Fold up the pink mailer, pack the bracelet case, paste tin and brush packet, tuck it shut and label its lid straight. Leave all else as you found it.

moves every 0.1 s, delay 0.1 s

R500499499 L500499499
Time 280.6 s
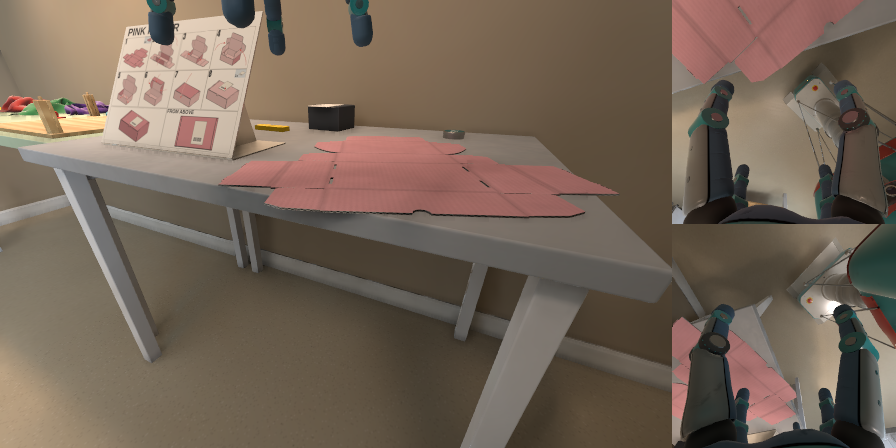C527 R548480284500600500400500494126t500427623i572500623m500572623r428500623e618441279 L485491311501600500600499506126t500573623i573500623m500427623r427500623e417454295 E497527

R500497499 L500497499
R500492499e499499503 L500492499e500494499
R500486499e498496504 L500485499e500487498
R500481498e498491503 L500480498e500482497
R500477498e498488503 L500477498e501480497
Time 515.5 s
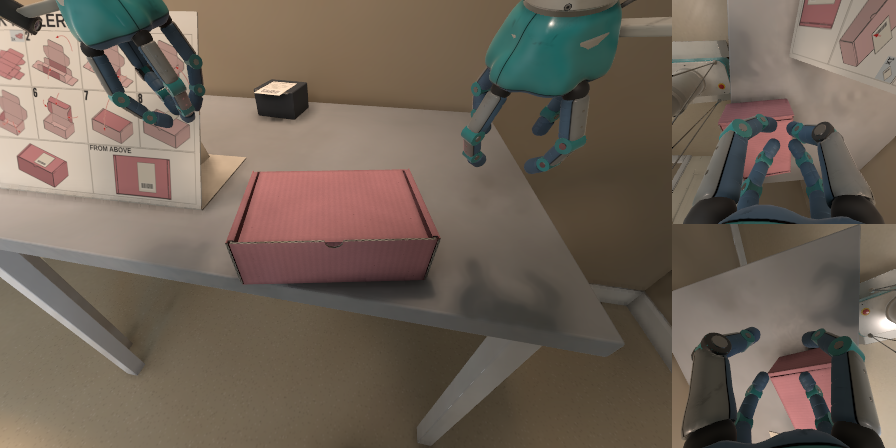C542 R550532322522593528409530471060t500461623i533500624m500534623r467500623e609466291 L451526330517597518428500570012t500512623i518500624m500486623r485500623e383480280 E498542

R547488513508513498500t500503500i499500500m500498500r501500500 Li494500500m500505500r505500500
R547488513509513498500t500505499i494500498m500494498r505500498 Li494500500r504500500
R547489513509513498500t500501500i506500501m500506501r494500501 Lt500499499i498500499m500502499r502500499
R547489513509513498500t500501501 Lt500495497i493500496m500507496r507500496
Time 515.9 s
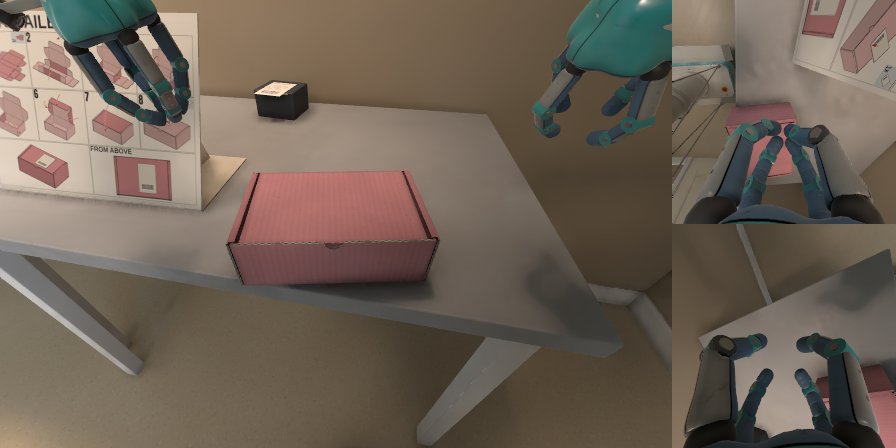C542 R571528328531589534407535494045t500469623i527500622m500527622r473500622e620462283 L451527330517597517428500570005t500509623i512500624m500491623r490500623e382480280 E498542

R547489513509513498500t500499501 Lt500499500i497500500m500501500r501500500
R545489512509512498500e519492479 Lt500501501
R540490511509510499500e514491482 Lm500499501
R532492508507508499500e512495485 Li499500500
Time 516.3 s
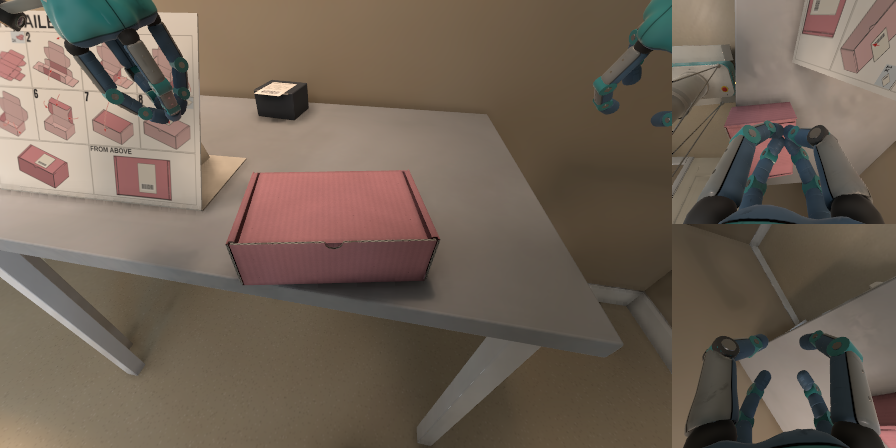C542 R591523333540583539408537516050t500468623i531500623m500531623r469500623e628458274 L451527330517597517428500570004t500508623i510500624m500491623r491500623e383480280 E498542

R517495504504505500500
R506498501
hold
hold
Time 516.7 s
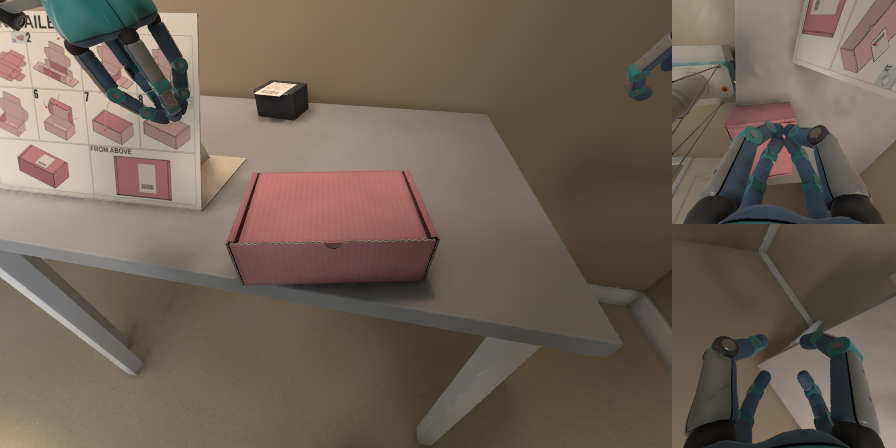C542 R598522335543581541410536523050t500468623i532500623m500531623r469500623e630458272 L451527330517597517428500570004t500509623i509500624m500491623r491500623e383480280 E498542

hold
hold
R499498499
hold
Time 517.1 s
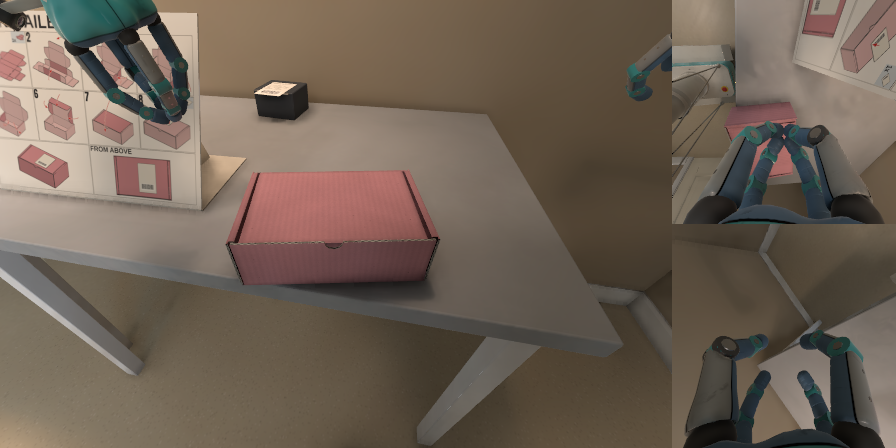C542 R598522335543581541410536523050t500468623i532500623m500531623r469500623e630458272 L451527330517597517428500570004t500509623i509500624m500491623r491500623e383480280 E498542

R499499499
hold
hold
hold
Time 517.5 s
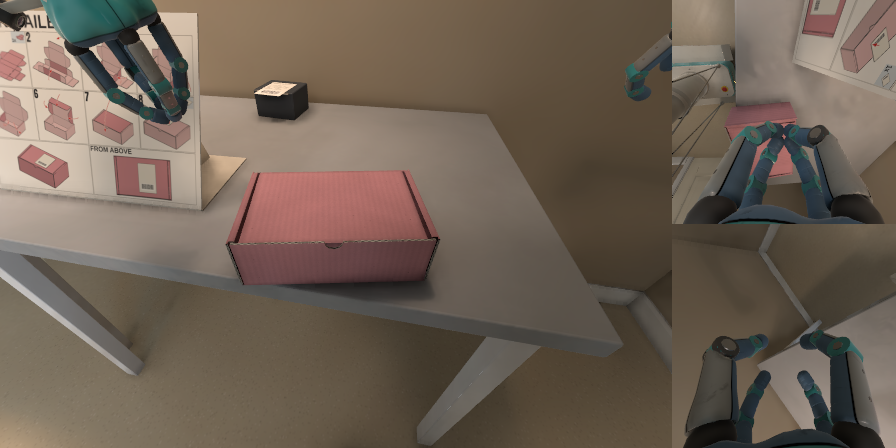C542 R597522335543581541410536523050t500468623i532500623m500531623r469500623e630458272 L451527330517597517428500570004t500509623i509500624m500491623r491500623e383480280 E498542

R499498499 L499498499 B500499503
B500499512
B500499526
B500500539
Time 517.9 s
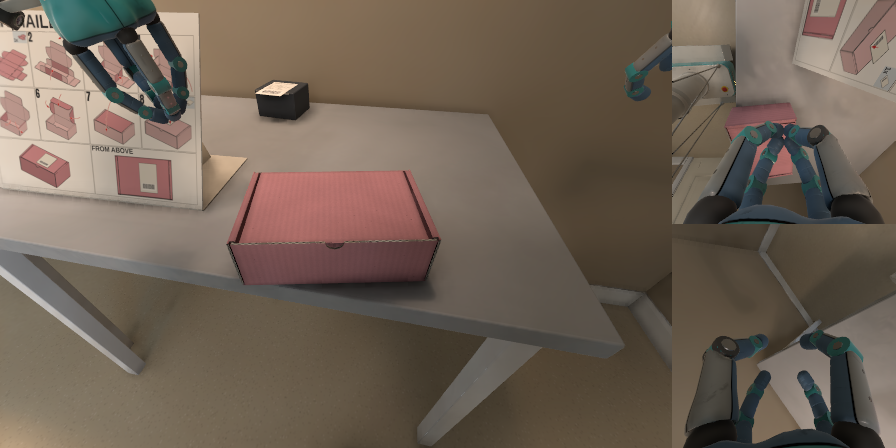C542 R597522335543581540410536523050t500468623i532500623m500531623r469500623e629458274 L451527330517597517428500570004t500509623i509500624m500491623r491500623e382480278 E498542

R499498500 L499499499 B500501549
R499499501 B500503559
L499500500 B500504567
L499499499 B501506572
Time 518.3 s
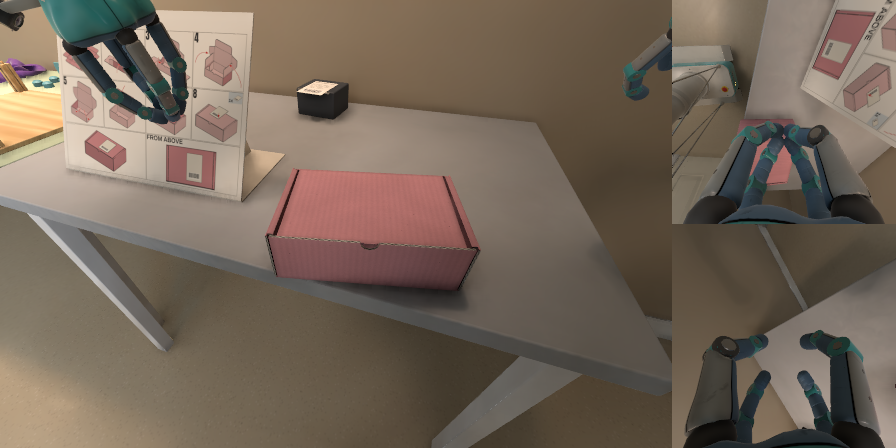C542 R597522335543581541410536523050t500468623i532500623m500531623r469500623e628459276 L451527330517597517428500570004t500509623i509500624m500491623r491500623e381480276 E498542

B501508574
R499499501500499499500 B501511574
B500513572
R500499499500500500500 B501516566
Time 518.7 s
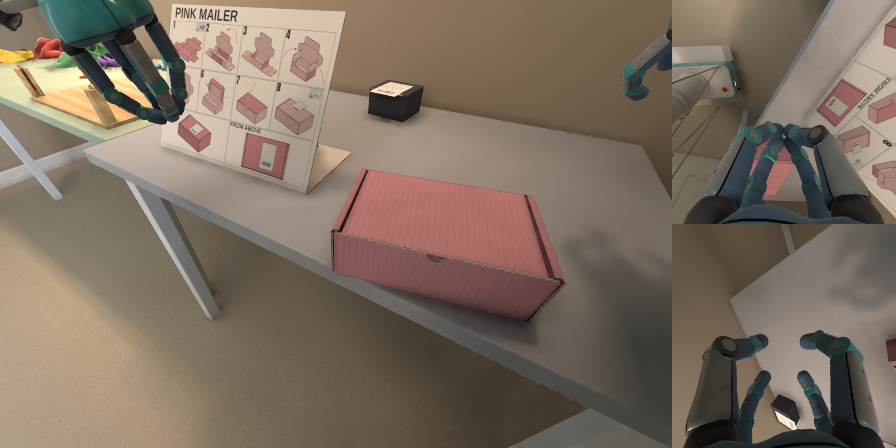C542 R596522336543580541410537522050t500468623i532500623m500531623r469500623e628459276 L450527330517597517428500570004t500509623i509500624m500491623r491500623e381480277 E498542

B501518563
B502521552
L500499501 B502522541
B502524528
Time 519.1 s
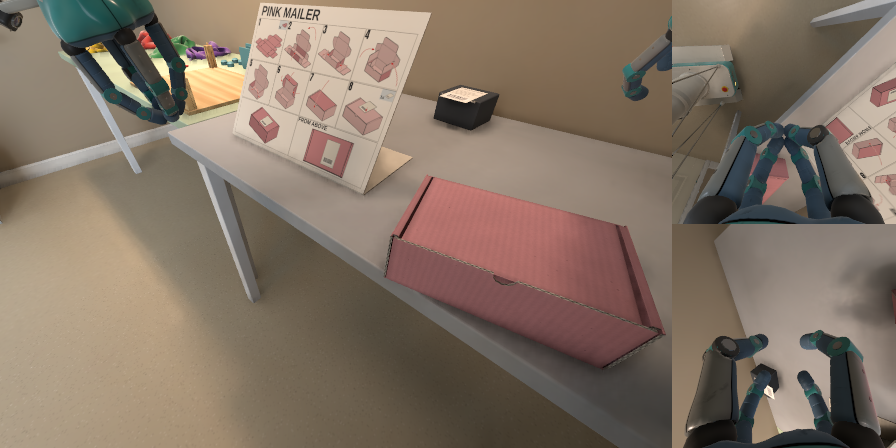C542 R597522335543581541410537522050t500468623i532500623m500531623r469500623e629459275 L450527330517597518428500570004t500509623i509500624m500491623r491500623e381480278 E498542

R501499499 L501499500 B501526513
B502527505
B509527503
R500498499 B521527497
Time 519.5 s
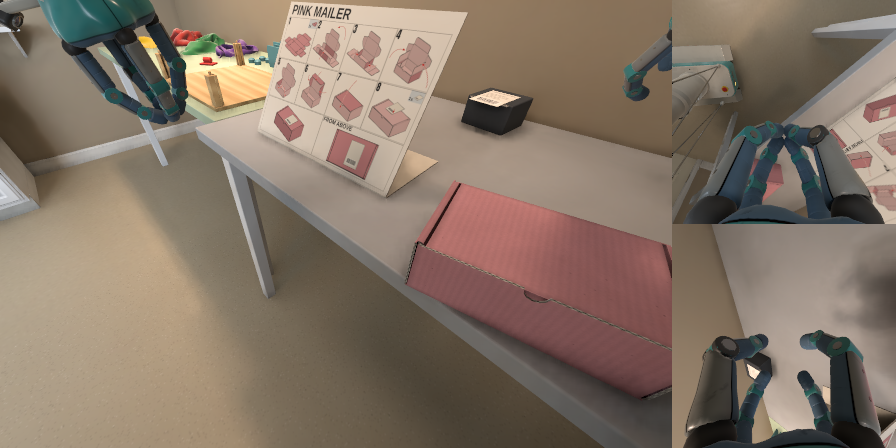C542 R597522335543581541410537523050t500468623i532500623m500531623r469500623e629459275 L451527330517597518428500570004t500509623i509500624m500491623r491500623e381480280 E498542

L499501504 B534527485
L502501505 B546525480
B554524479
B559523479
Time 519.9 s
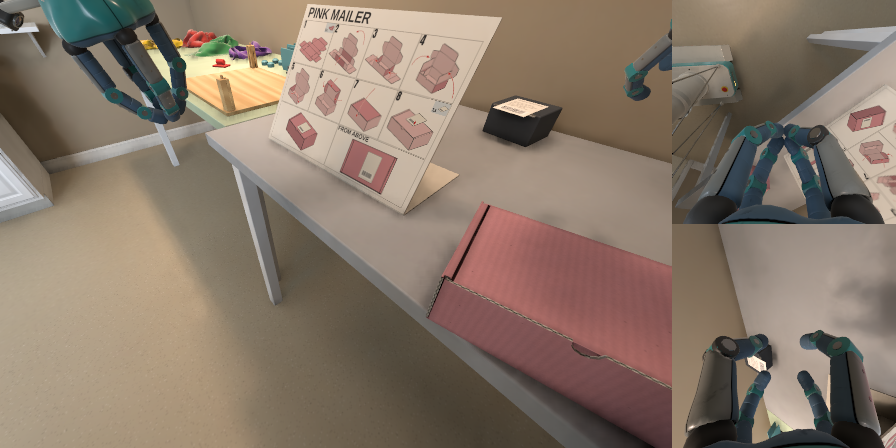C542 R597522335543581541410537522050t500468623i532500623m500531623r469500623e629459275 L451527330517597518428500570004t500509623i509500624m500491623r491500623e382480283 E498542

B561522478
B561521478
R501499499 B556520478
B549520478
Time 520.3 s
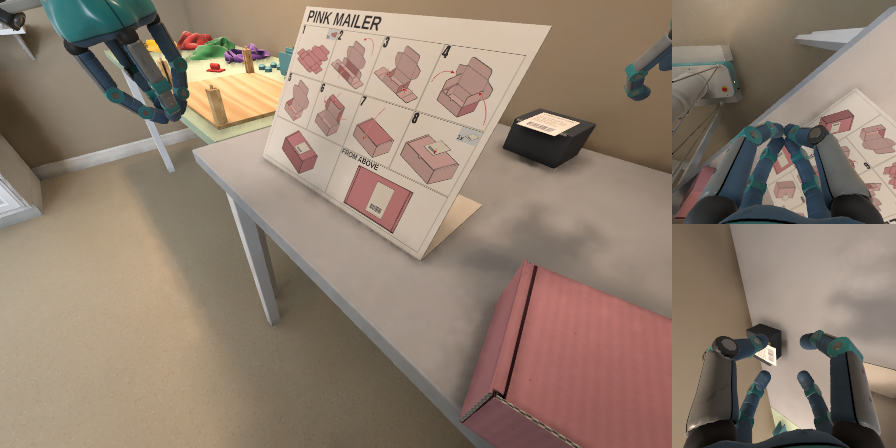C542 R597522335543581541410537522050t500468623i532500623m500531623r469500623e630458275 L451527330517597517428500570004t500509623i509500624m500491623r491500623e382480282 E498542

B539519477
B526519476
B512519476
hold
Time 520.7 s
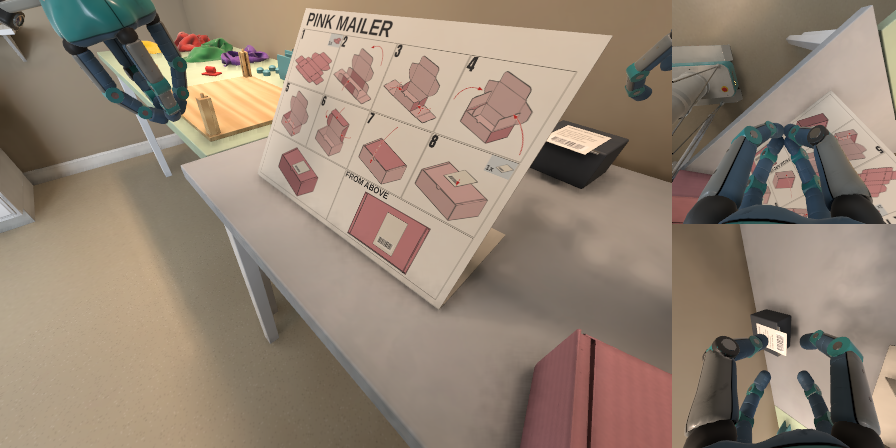C542 R597522335543581541410537522050t500468623i532500623m500531623r469500623e631458269 L451527330517597517428500570004t500509623i509500624m500491623r491500623e383480281 E498542

hold
hold
hold
hold
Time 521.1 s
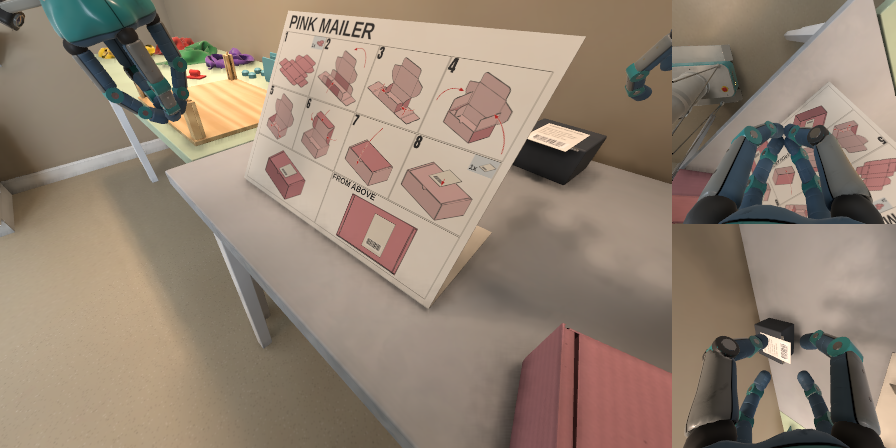C542 R597522335543581541410537522050t500468623i532500623m500531623r469500623e630458272 L451527330517597517428500570004t500509623i509500624m500491623r491500623e383480280 E498542

L501498498
hold
hold
R500499500
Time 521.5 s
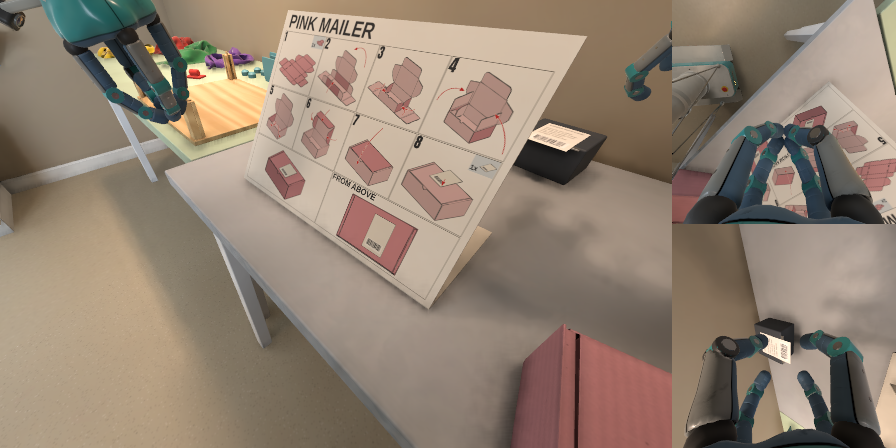C542 R597522335543581541410537522050t500468623i532500623m500531623r469500623e630459272 L451527330517597517428500570004t500509623i509500624m500491623r491500623e382480280 E498542

R500499500 B500500500
R499503508
R497508520499500499500
R495513531498501499500
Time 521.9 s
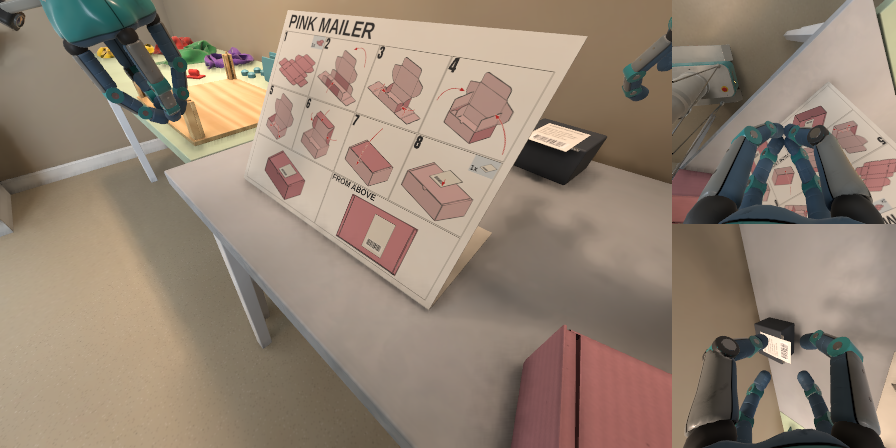C542 R597523338543581541410537522050t500468623i532500623m500531623r469500623e628460275 L451527330517597517428500570004t500509623i509500624m500491623r491500623e382480280 E498542

R494516539498501499500
R494518542498501498500
R494519542498500498500
R494520540499500499500e468517525
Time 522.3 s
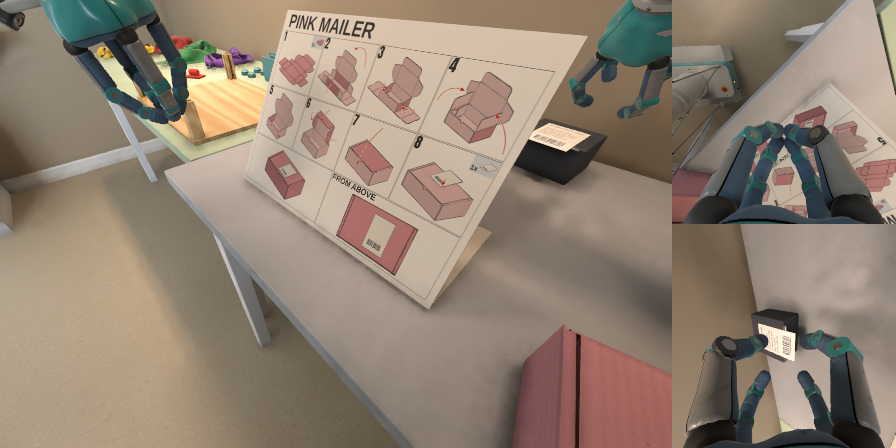C542 R595531355546581537411540522050t500468623i532500623m500531623r469500623e616468286 L451527330517597517428500570004t500509623i509500624m500491623r491500623e382480279 E498542

R496520537499501499500e469515520
R498519528
R500517517
R501511508
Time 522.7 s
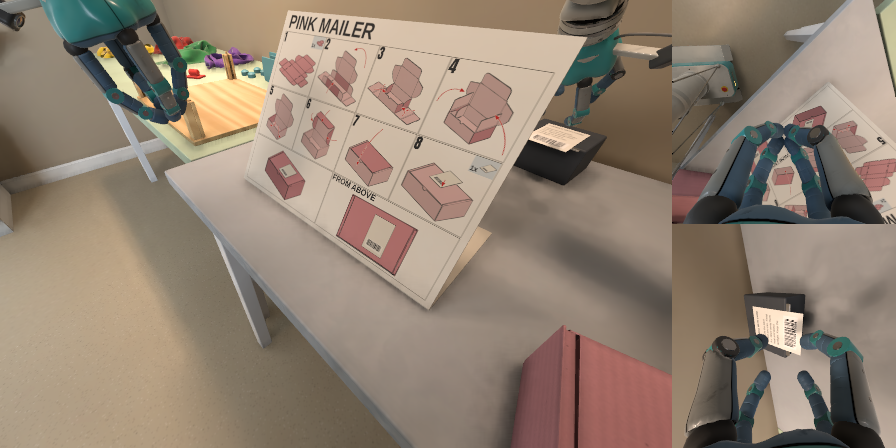C542 R593540369547581535412541522050t500468623i532500623m500531623r469500623e605475293 L451527330517597517428500570004t500509623i509500624m500491623r491500623e383480279 E498542

hold
hold
hold
hold
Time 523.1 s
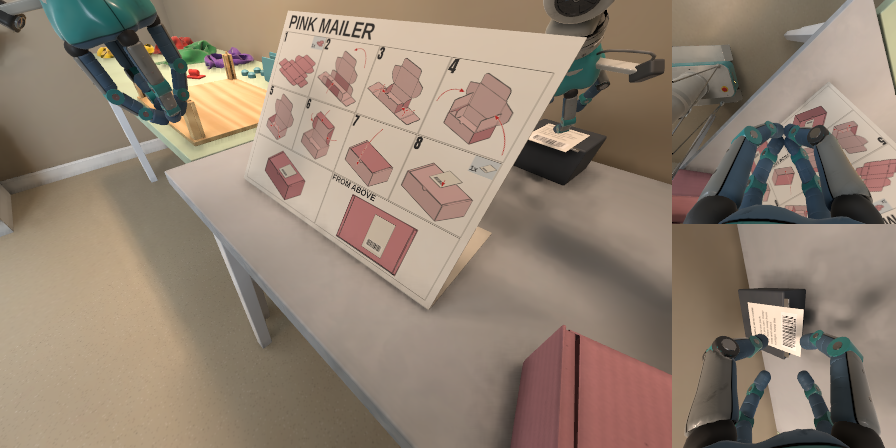C542 R593542370547581535412541522050t500468623i532500623m500531623r469500623e604475293 L451527330517597517428500570004t500509623i509500624m500491623r491500623e382480280 E498542

hold
hold
R501498500
hold
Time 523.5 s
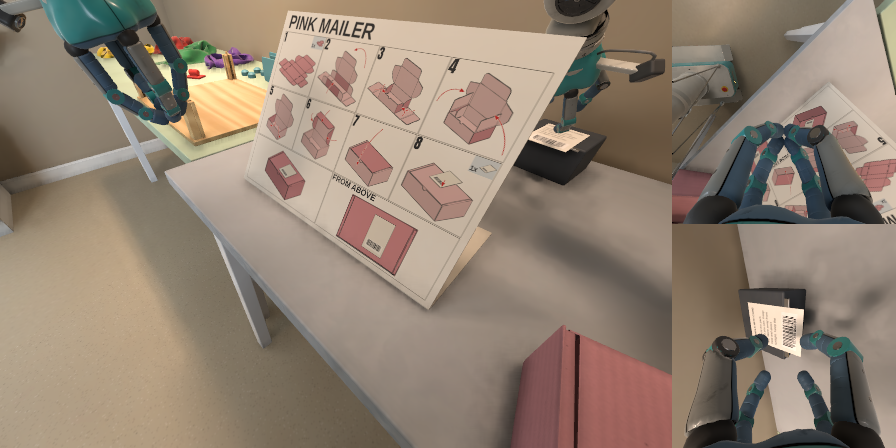C542 R593542370547581535412541522050t500468623i532500623m500531623r469500623e604475293 L451527330517597517428500570004t500509623i509500624m500491623r491500623e382480279 E498542

hold
R499498499
R500499499
R501505498502500498500
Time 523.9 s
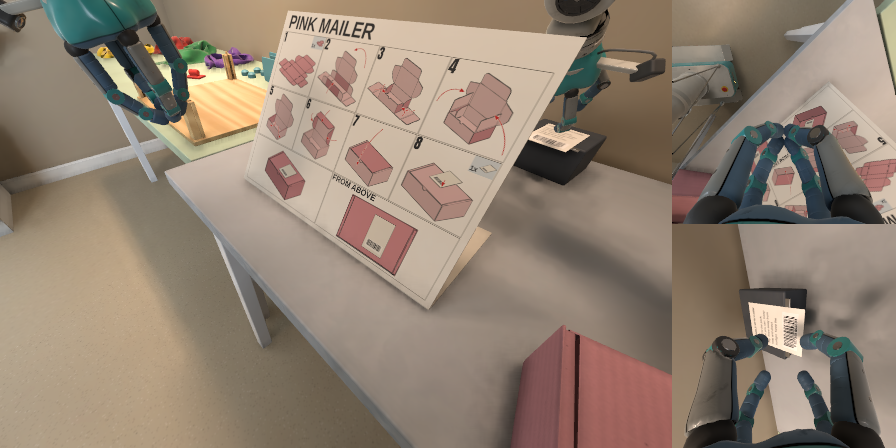C542 R593542371547581535412541522050t500468623i532500623m500531623r469500623e604475293 L451527330517597517428500570004t500509623i509500624m500491623r491500623e382480279 E498542

R503512498503500495500
R503516498504500495500
R504516499503500496500
R504514499502500497500
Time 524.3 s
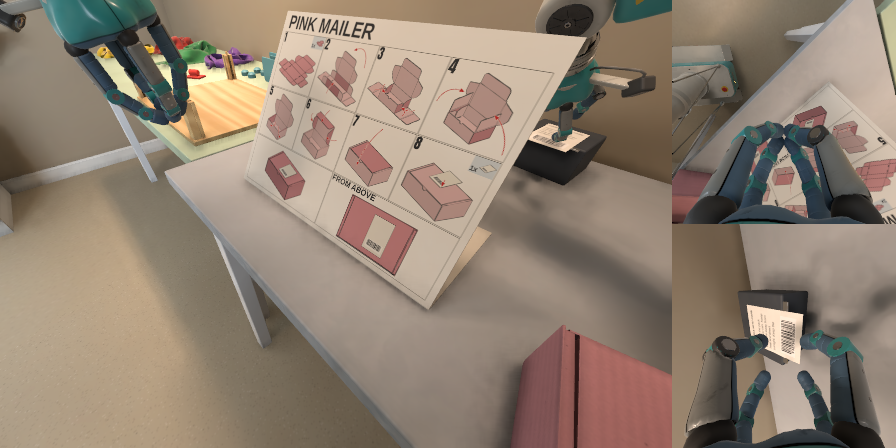C542 R595548370551577539414545524050t500468623i532500623m500531623r469500623e603479293 L451527330517597517428500570004t500509623i509500624m500491623r491500623e382480279 E498542

R504513500502500498500t500502500i498500501m500498501r501500501
R504513501t500504499i496500499m500496499r504500499
R505511502t500503500i498500500m500498500r501500500
R507507503t500503499i497500499m500497499r503500499
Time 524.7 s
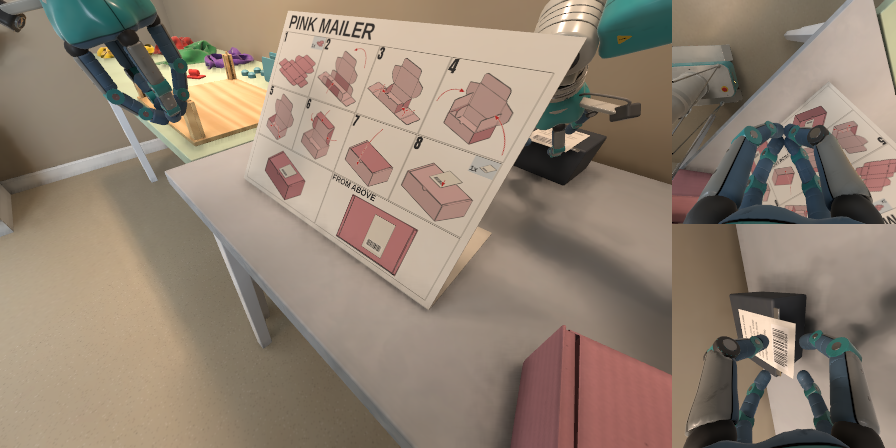C542 R597554371553574540415547525045t500471623i530500623m500529623r471500623e602483293 L451527330517597517428500570004t500509623i509500624m500491623r491500623e382480279 E498542

R508503505t500505498i492500498m500493498r507500498
R507500505t500503500i496500500m500496500r503500500
R505499504t500503501i497500501m500497501r502500501
Rt500502501i498500501m500498501r501500501
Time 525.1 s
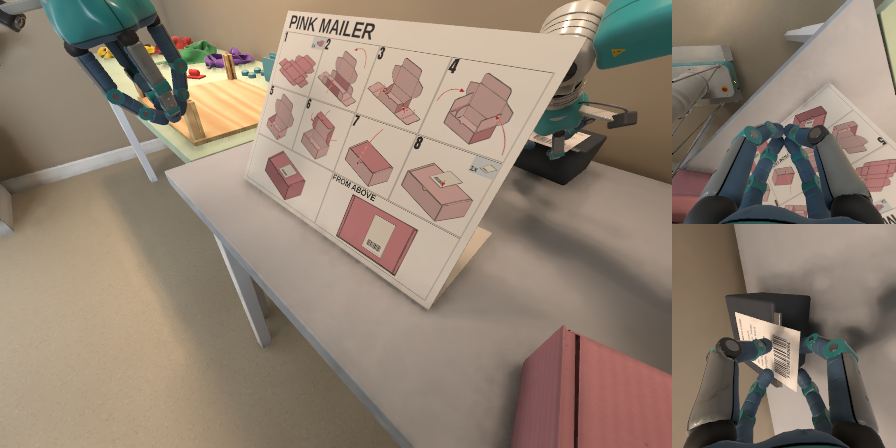C542 R600556373553574540415547525037t500475622i525500622m500525622r475500622e601485294 L451527330517597517428500570004t500509623i509500624m500491623r491500623e382480279 E498542

Rt500504501i497500501m500497501r503500501
R499497498t500505500i495500500m500496500r504500500
R499496498t500505500i495500500m500496500r504500500
R499495498t500505500i495500500m500495500r504500500
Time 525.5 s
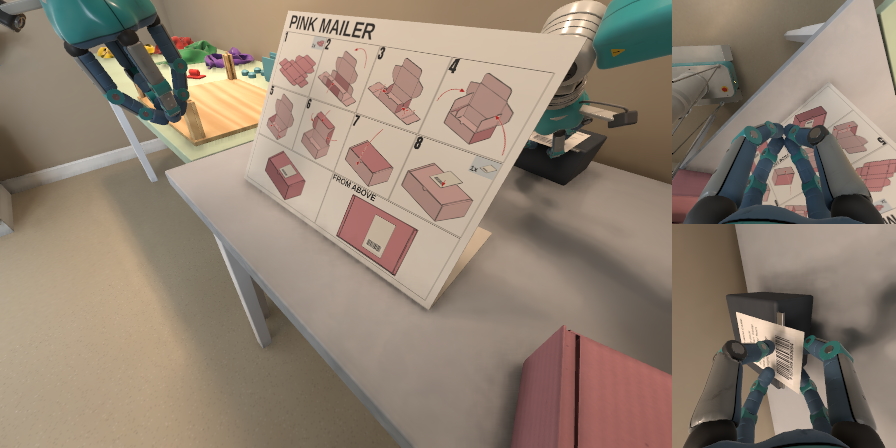C542 R600556373553574540415547525030t500479623i522500623m500522623r477500623e601484294 L451527330517597517428500570004t500509623i509500624m500491623r491500623e382480279 E498542

R499495498t500505500i495500500m500496500r504500500
R499495498t500504500i495500500m500495500r504500500
R498496498t500505500i495500500m500495500r504500500
R498496498t500504500i495500500m500495500r504500500
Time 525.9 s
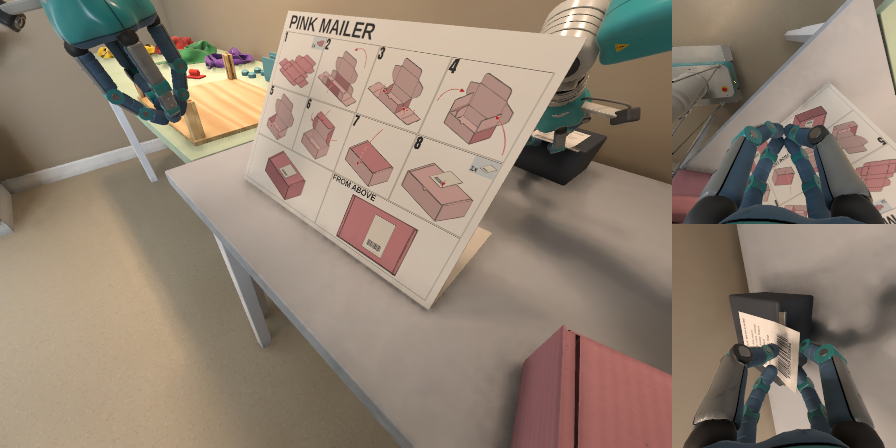C542 R599554373553574540415547525019t500485623i516500623m500517623r481500623e601483293 L451527330517597517428500570004t500509623i509500624m500491623r491500623e382480279 E498542

R499496498t500505500i495500500m500495500r504500500
R499496498t500504500i495500500m500495500r504500500
R499496498t500505500i494500500m500495500r505500500
R499497498t500505500i494500500m500495500r505500500
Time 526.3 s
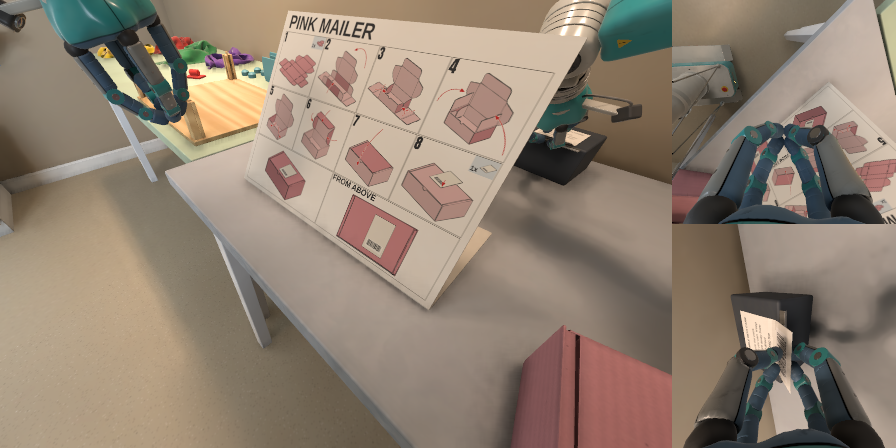C542 R599553372553574540415547525009t500490623i511500624m500512623r486500623e602483293 L451527330517597517428500570004t500509623i509500624m500491623r491500623e382480279 E498542

R499499499t500505500i494500499m500495500r505500500
Rt500500499i493500499m500494500r505500500
Ri498500499m500499499r505500500
Rr505500500
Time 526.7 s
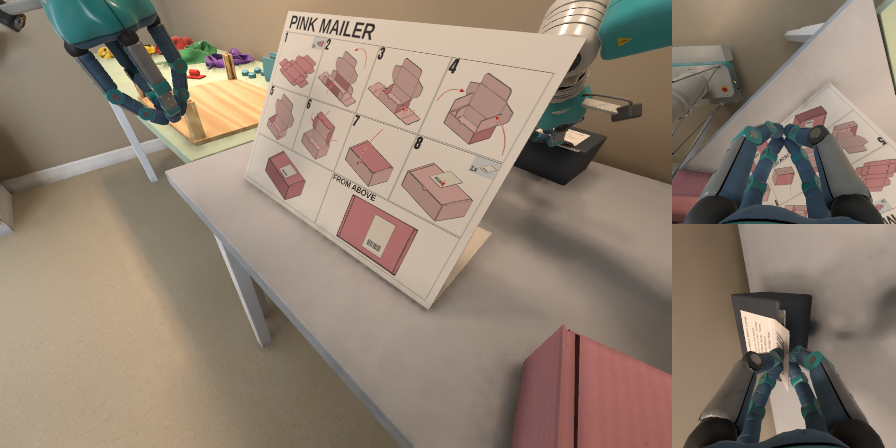C542 R598553372553574540415547525004t500491624i508500625m500509625r491500623e602483294 L451527330517597517428500570004t500509623i509500624m500491623r491500623e382480280 E498542

Rt500503499i494500497m500495498r502500499
Rt500507497i489500494m500489495r507500495
Rt500510496i484500491m500484492r512500492
R500498499t500510495i483500490m500484491r515500491
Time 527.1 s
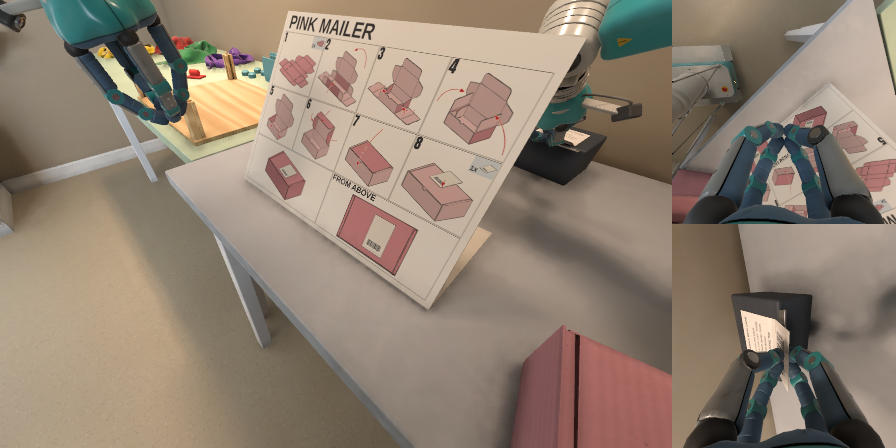C542 R598553372553574540415547525002t500492623i507500624m500508624r491500624e602483293 L451527330517597517428500570004t500509623i509500624m500491623r491500623e382480280 E498542

R500492499r515500491
R501485500i484500491
R501479500t500507496i487500493m500487493r511500494
R501477501i488500494m500489494r510500495
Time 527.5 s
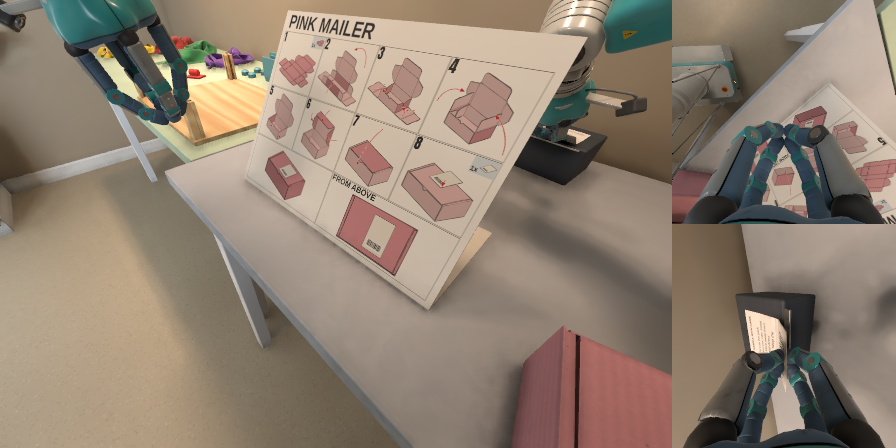C542 R599549373553574540415547525000t500493623i506500624m500507624r492500623e603480293 L451527330517597517428500570004t500509623i509500624m500491623r491500623e382480279 E498542

R503476501t500506497i489500494r508500496
R504474501
R504468502r508500495e506481498
R505462502e505477500
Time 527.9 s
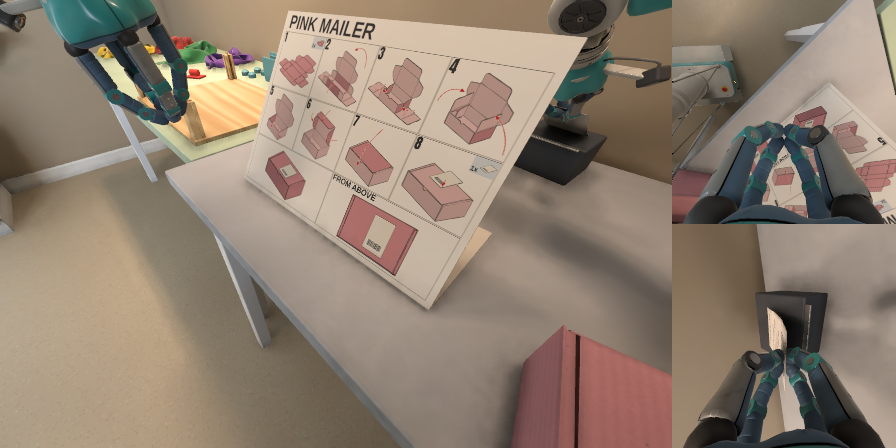C542 R600539373553575540415547525001t500493623i507500624m500507624r493500623e606474293 L451527330517597517428500570004t500509623i509500624m500491623r491500623e382480279 E498542

R504460500
R504462495
R504472482
R505486467
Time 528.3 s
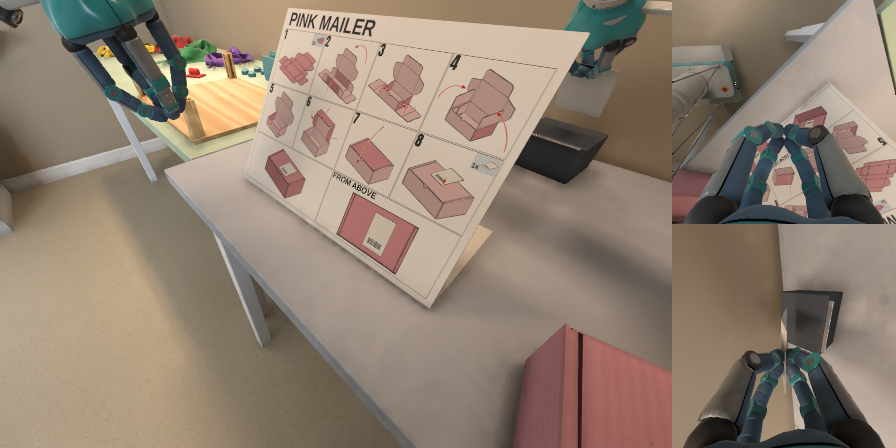C542 R602523372553575540415547525000t500493623i507500624m500507624r493500622e611464290 L451526330517597517428500570004t500509623i509500624m500491623r491500623e382480279 E498542

R505494458
R504496456t500507496i487500493m500487493r510500494
R504497456t500508495i486500492m500486492r512500493
R504497456t500509495i485500491m500485491r513500492
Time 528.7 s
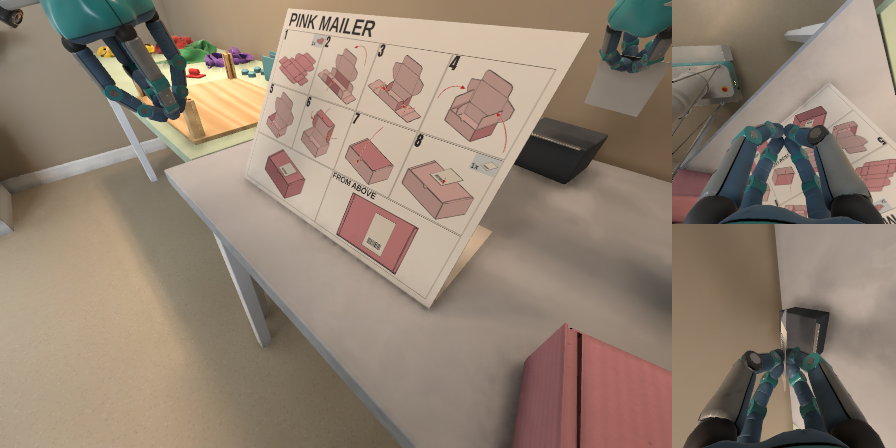C542 R603520355553575540415547525000t500493623i507500624m500507624r493500622e622461280 L451526330517597517428500570004t500509623i509500624m500491623r491500623e382480280 E498542

R504497460e518492480
R503497468t500508496i486500492m500486492r511500493e513491484
R502498481t500507496i488500493m500487493r510500494
Rt500506497i489500494m500489494r509500495
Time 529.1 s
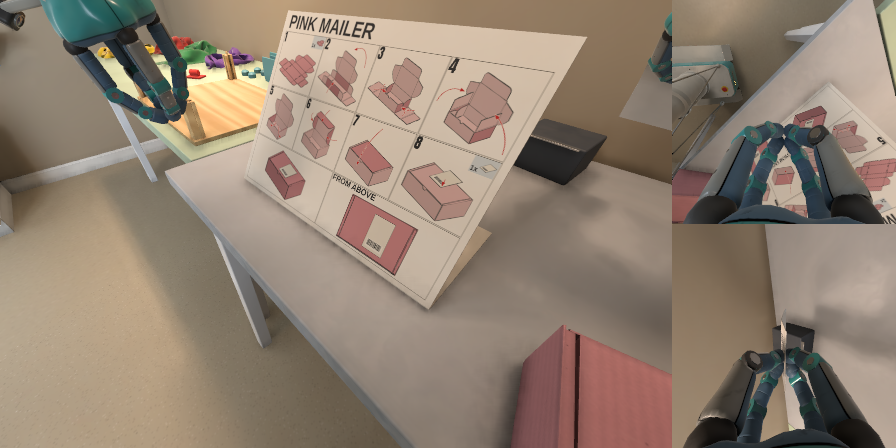C542 R605520340553575541415547525000t500493623i506500624m500507624r493500622e629458274 L451527330517597517428500570004t500509623i509500624m500491623r491500623e382480280 E498542

R500499499
hold
hold
hold
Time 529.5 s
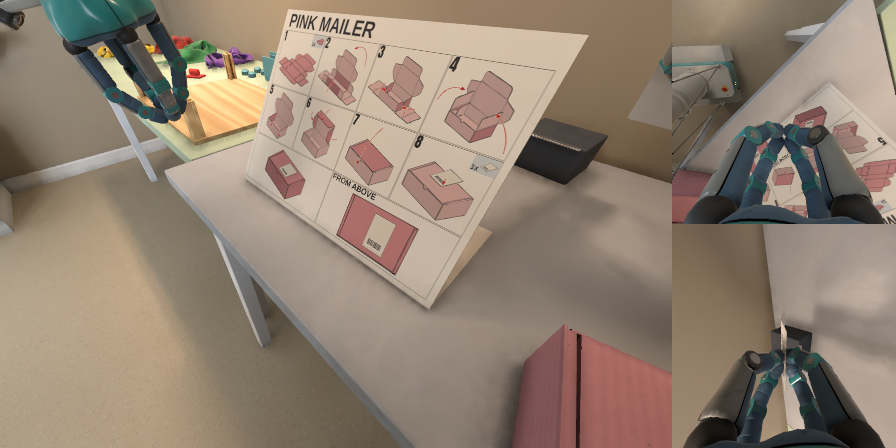C542 R605520339553575540415547525000t500493623i507500624m500507624r493500622e629458273 L451527330517597517428500570004t500509623i509500624m500491623r491500623e382480280 E498542

E494498
E472489
E440476
E407462
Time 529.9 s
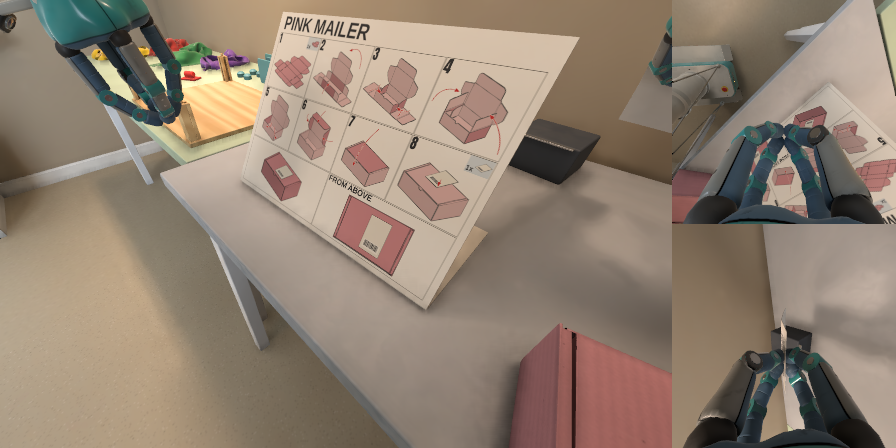C541 R598521345551575543414547520000t500493623i507500624m500507624r493500622e626458281 L445527327516597518424500565004t500509623i509500624m500491623r491500623e380480272 E494540

E382452
E373448
E380452
E404461
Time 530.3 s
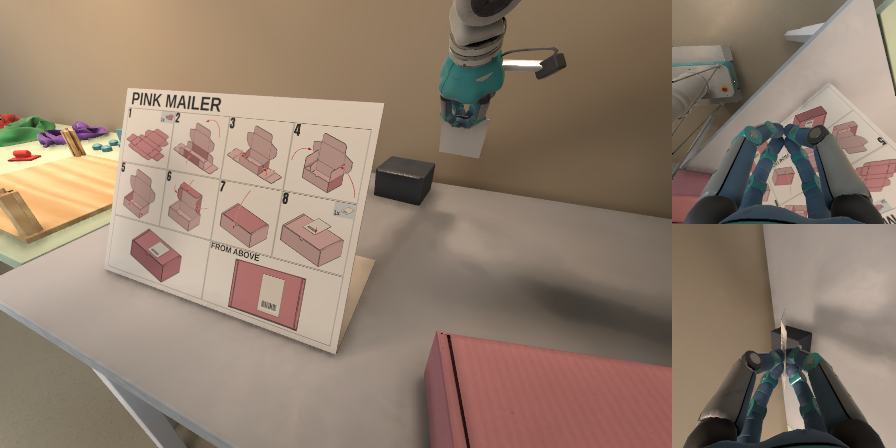C529 R533525377525575562415547477000t500493623i507500624m500507624r493500622e587463333 L406531289506597524403500523004t500509623i509500624m500491623r491500623e373485211 E466529

E439475
hold
Rt500506497i490500494m500490494
Rt500505497
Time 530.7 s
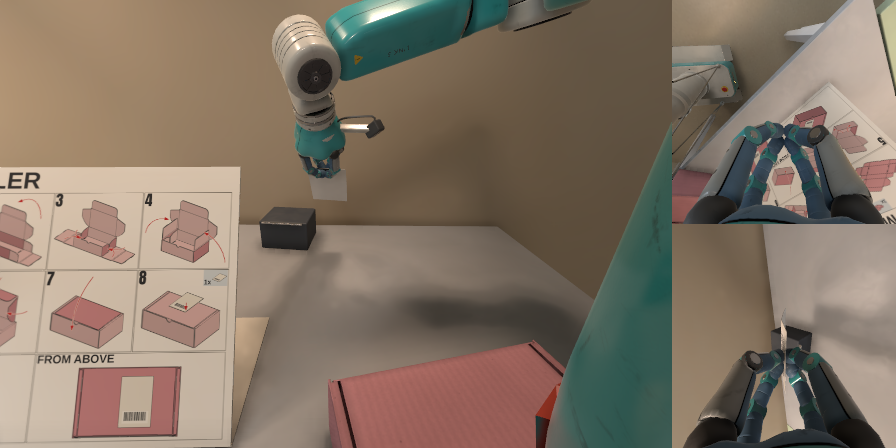C523 R492527380507575566424547456000t500493623i507500624m500507624r493500622e556465352 L393534262499597524400500496004t500509623i509500624m500491623r491500623e383487178 E451523

Ri491500495
hold
hold
hold
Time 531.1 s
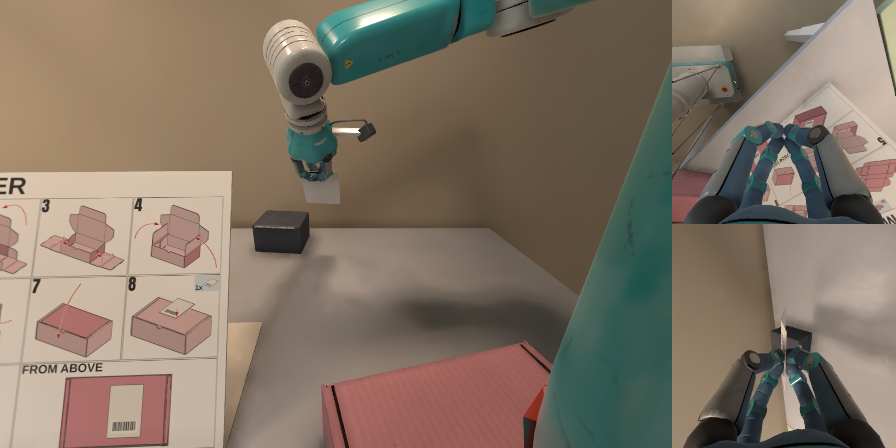C523 R491527380507575566424547455001t500493623i507500624m500507624r493500622e555465353 L393534261499597524400500495004t500509623i509500624m500491623r491500623e383487177 E451522

Rm500489494 B493500506
Rm500490494 B483500515
R503497497501499500500m500489494 B478500522
B485501518
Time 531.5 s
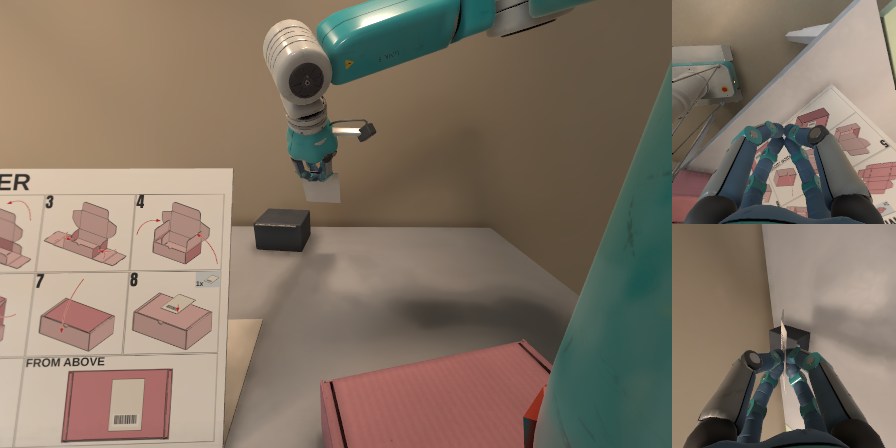C523 R491528380507575566424547455001t500493623i507500624m500507624r493500622e556465352 L393534261499597524400500495004t500509623i509500624m500491623r491500623e385487175 E451522

R500499500500500500500 B491501511
B485501504
B472501502
B460501503
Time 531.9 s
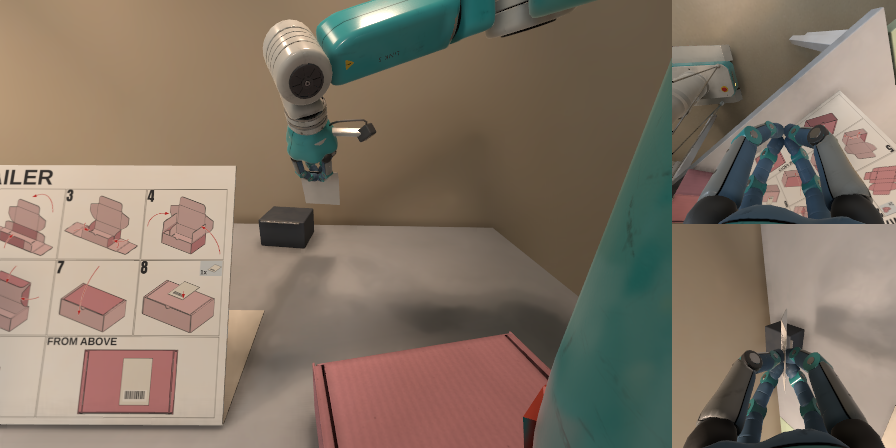C523 R491528380507575566425547455001t500493623i507500624m500507624r493500622e559465350 L393535261500597524400501495004t500509623i509500624m500491623r491500623e386487174 E451522

B450500504
B443500504
B440500505
Rm501488493r510500494 B439500505
